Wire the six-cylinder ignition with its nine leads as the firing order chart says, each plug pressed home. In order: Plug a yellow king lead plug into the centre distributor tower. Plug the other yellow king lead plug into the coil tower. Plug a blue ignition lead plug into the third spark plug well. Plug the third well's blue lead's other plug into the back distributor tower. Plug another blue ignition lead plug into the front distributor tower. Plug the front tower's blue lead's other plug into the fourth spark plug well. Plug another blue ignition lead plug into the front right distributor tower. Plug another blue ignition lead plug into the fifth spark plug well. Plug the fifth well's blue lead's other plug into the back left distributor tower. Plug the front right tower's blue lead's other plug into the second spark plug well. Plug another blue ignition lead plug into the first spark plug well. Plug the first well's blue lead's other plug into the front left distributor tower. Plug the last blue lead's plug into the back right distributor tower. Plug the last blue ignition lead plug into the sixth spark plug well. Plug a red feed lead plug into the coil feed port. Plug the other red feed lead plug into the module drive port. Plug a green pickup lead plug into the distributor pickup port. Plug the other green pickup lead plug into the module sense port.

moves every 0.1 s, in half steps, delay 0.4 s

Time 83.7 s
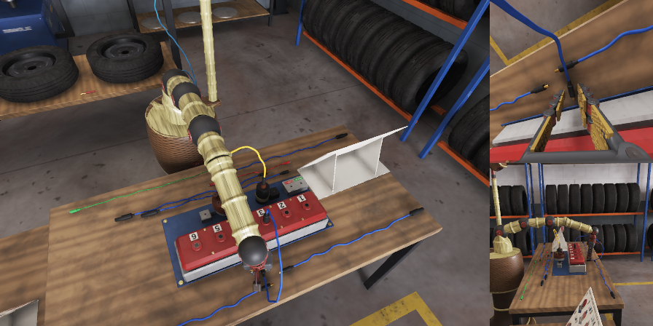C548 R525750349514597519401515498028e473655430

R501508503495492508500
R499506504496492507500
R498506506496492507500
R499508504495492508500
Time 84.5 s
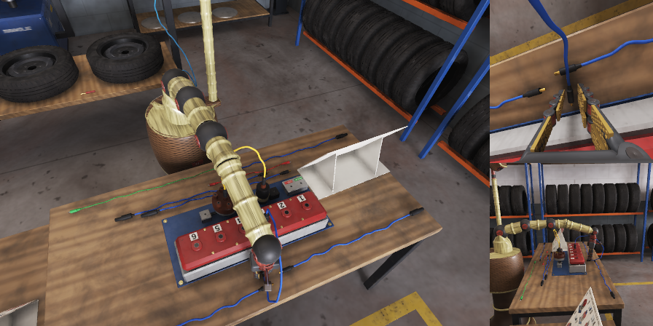C548 R527755349501599515401503486028e478662431

R495506511
R497508512
R497506512
R497506512
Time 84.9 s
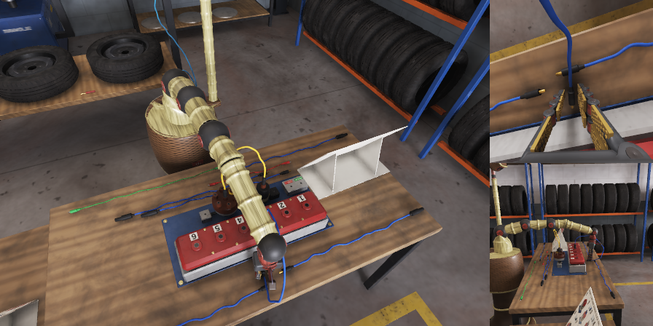C548 R528756349498599512401500484028e480662432

R495496504
hold
hold
hold
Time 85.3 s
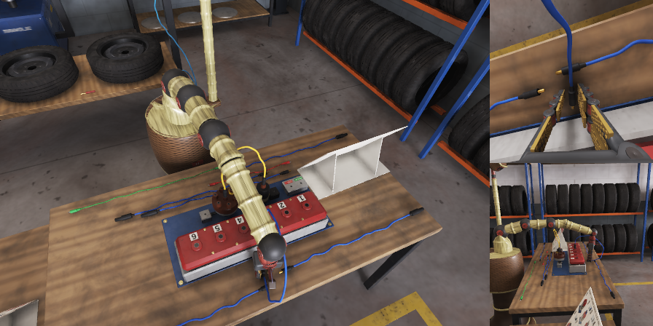C548 R528758351498599512401500483028e480662432

hold
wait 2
R495496504500500500472
hold
hold
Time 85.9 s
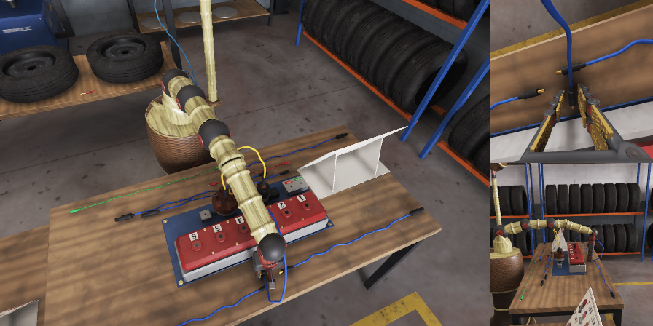C548 R528758350498599513401500483028e480662432

hold
hold
hold
hold
hold
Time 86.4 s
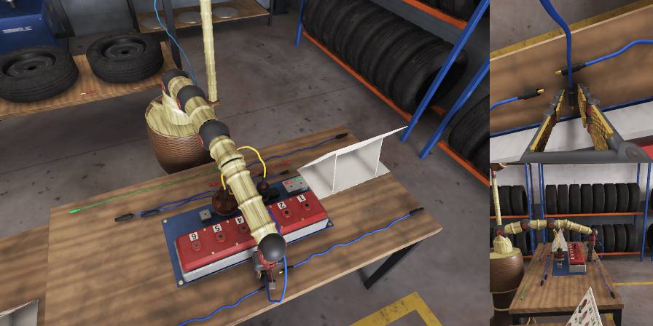C548 R528758350498599513401500483027e480662432

hold
hold
hold
hold
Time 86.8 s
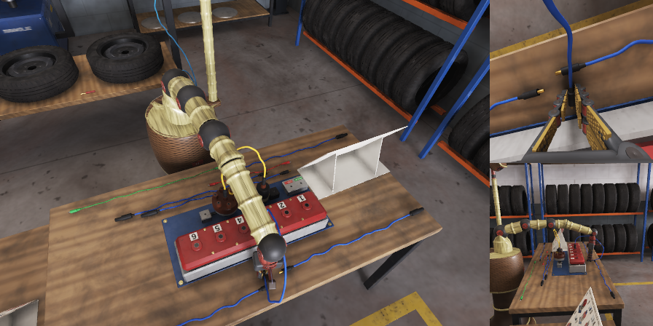C548 R528758350498599513401500483015e480662432

R494470501498506499500
R494446498496516499500
R488428500491532499500
R483434508488546500500
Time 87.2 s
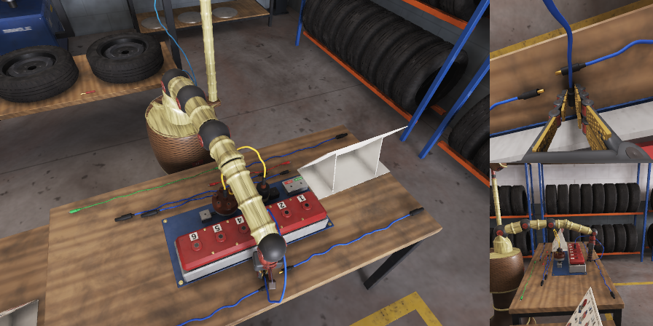C548 R528758350498599513401500483014e480662432

R480442509486552500500
R482450510487554501500
R481462511488554504500
R481464511488554504500
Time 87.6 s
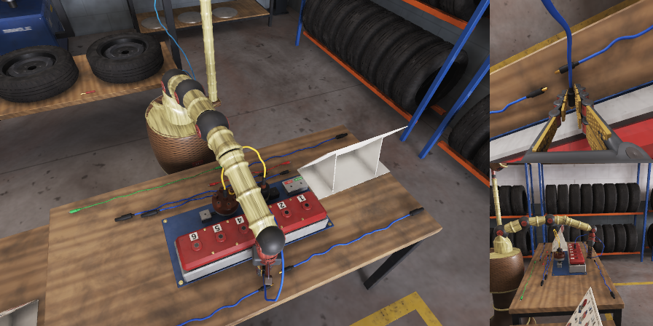C548 R527749350500600509400500499014e479653433

R481466514488554507500
R481466514488554507500
R480470516491554506500
R479472515493556507500
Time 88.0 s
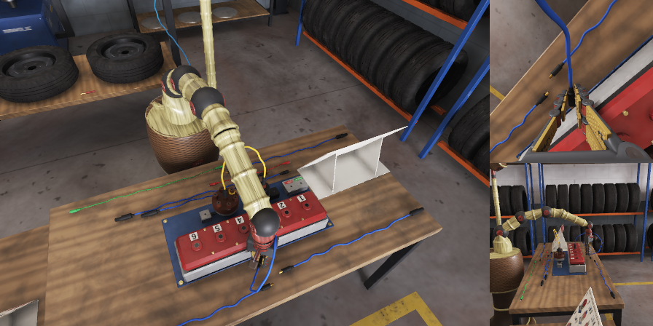C548 R523740352500600499407500537014e476634439

R477472516495556508500
R479474517495556508500
R478474519497556508500
R477474521498556506500
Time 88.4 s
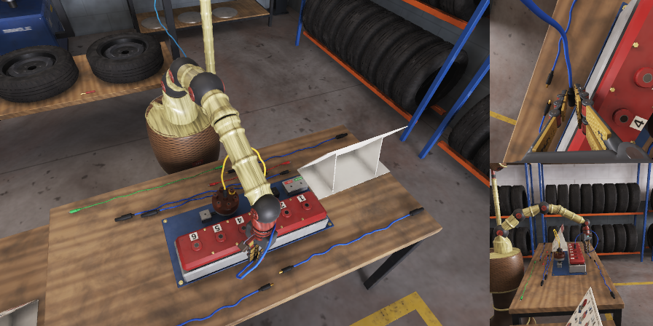C548 R520734354494599492428501570014e475625445

R477476521498556506500
R477478521500556507500
R479480522501556506500
R479480522501556506500
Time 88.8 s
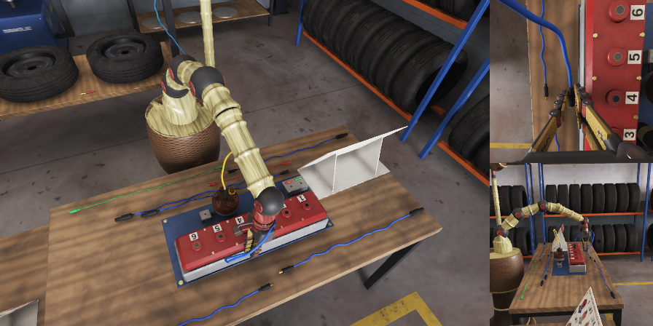C548 R516729358485599493461500592014e476621447

R478480524501556506500
R479482522501556506500
R480484520503556507500
R481484519505554508500
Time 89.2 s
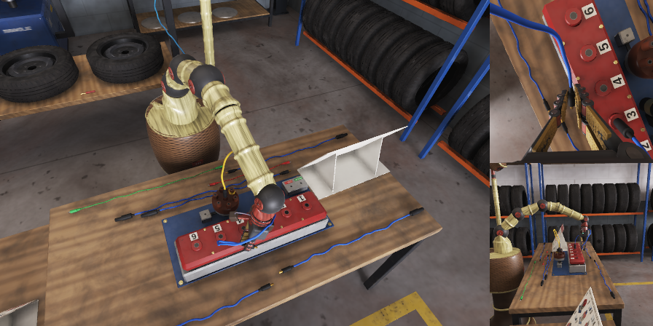C548 R512726362479598500500500600014e476620448

R482486517506554509500
R483488515508556510500
R486488515511556509500
R486488515513554509500
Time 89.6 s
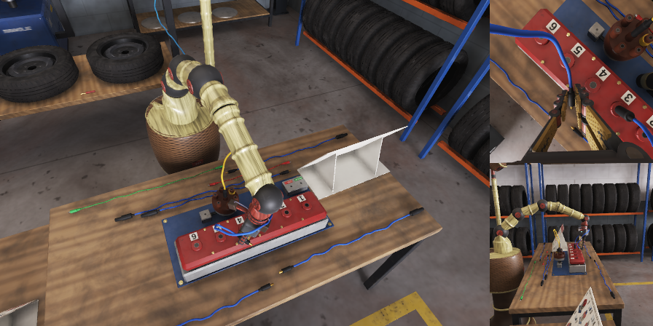C548 R508723366476597509539501592014e475620447

R486490515513554509500
R487490513515554510500
R489490514516554508500
R491492513518552505500
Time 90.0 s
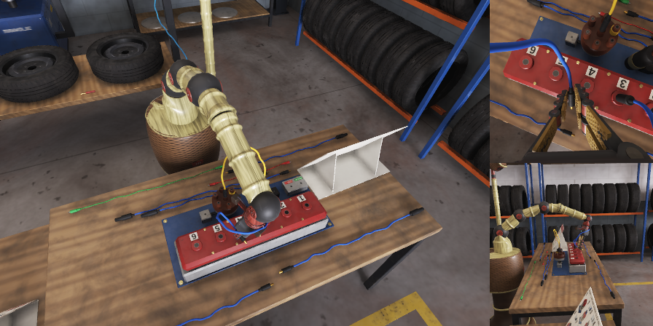C548 R505721369476594524572500570014e474624443

R491492513519552503500
R492492512522554503500
R492492509522554503500
R492494509522554500500
